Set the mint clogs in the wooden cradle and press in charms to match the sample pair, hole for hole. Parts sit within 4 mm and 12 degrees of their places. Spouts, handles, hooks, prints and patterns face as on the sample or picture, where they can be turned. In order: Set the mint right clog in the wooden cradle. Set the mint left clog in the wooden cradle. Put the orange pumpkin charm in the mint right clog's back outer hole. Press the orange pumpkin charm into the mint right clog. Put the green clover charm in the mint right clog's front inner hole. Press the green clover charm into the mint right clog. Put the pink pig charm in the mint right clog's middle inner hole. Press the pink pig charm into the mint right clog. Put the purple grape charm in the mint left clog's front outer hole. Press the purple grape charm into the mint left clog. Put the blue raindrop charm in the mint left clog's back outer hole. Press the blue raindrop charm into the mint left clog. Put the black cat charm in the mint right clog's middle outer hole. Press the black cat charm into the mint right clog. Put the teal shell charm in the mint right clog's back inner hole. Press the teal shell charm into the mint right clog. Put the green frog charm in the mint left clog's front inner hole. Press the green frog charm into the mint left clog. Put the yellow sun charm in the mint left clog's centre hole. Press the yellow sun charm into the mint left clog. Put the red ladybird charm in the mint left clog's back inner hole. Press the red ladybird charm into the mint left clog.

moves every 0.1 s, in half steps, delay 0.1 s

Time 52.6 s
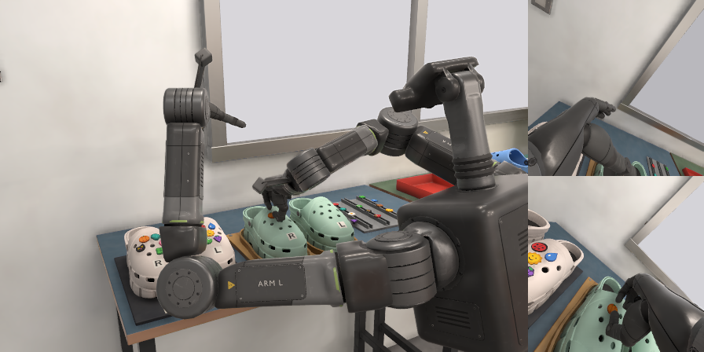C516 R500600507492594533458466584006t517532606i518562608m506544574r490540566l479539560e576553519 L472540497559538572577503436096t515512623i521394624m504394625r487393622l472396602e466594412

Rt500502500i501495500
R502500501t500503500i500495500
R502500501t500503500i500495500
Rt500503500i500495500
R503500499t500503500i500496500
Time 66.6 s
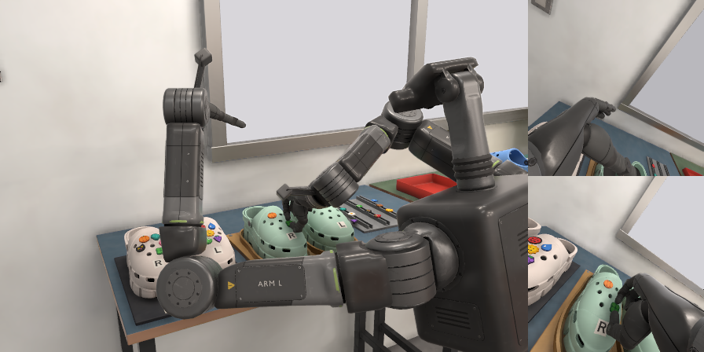C516 R510605500480593531470464588006t517532607i518561609m507544567r490541559l479541553e578549520 L472540497559538572577503436096t515512623i521394624m504394625r487393622l472396602e466594412

hold
hold
hold
Rt500501499i500497499
Rt500501500i500499500
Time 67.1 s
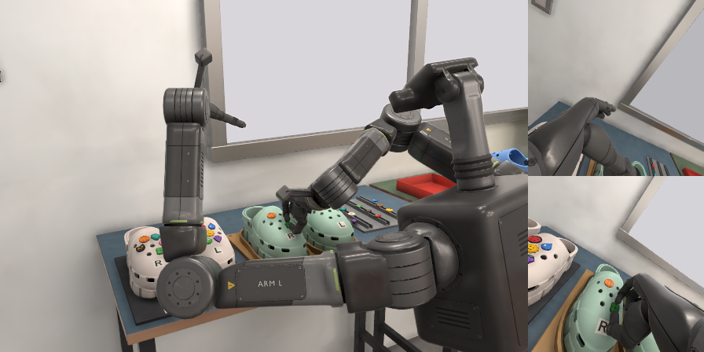C516 R509606501479593530470464589006t517532607i518561609m507544567r490541559l479541553e578550520 L472540497559538572577503436096t515512623i521394624m504394625r487393622l472396602e466594412

Rt500499500i500501500
Rt500498500i500502500
Rt500497500i500503500
Rt500496500i500506500m500500502r500500502l500500502
Rt500498499i499504499m500500505l500499502
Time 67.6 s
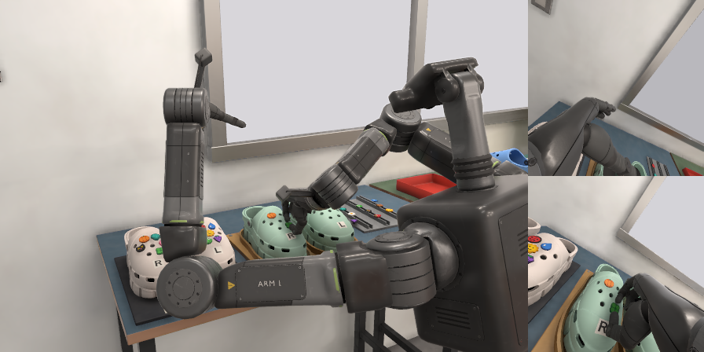C516 R509606501479593530470464589009t517529607i518563609m507544567r490541559l479541553e578550520 L472540497559538572577503436096t515512623i521394624m504394625r487393622l472396602e466594412

Rm500500506
Rr500500502l500500502
Rm499500503l500500502
R504496500r500500502
R505492498m500500501r500500502l500500502
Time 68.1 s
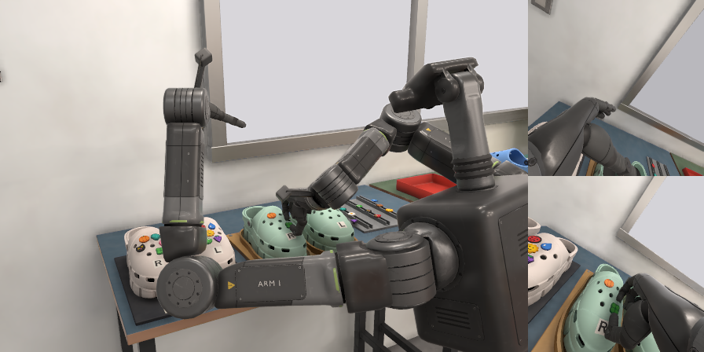C516 R509606501479593530470464589013t517527606i517567608m506544573r490541562l478540557e578550520 L472540497559538572577503436096t515512623i521394624m504394625r487393622l472396602e466594412

R506488496
R507486494r500500502
R508488497
Rr500499501l501499501
Rr500499501
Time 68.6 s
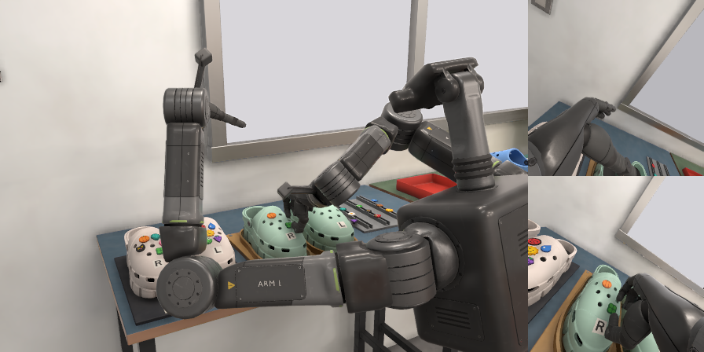C516 R510604500479593531471464589013t517527606i517567608m506544574r490541565l478540558e579549520 L472540497559538572577503436096t515512623i521394624m504394625r487393622l472396602e466594412

R503498499
hold
Rt500502501i500497500
Rt500505501i500495500
R502500501t500504500i501495500
Rt500503500i501495500
R502502501i501495500
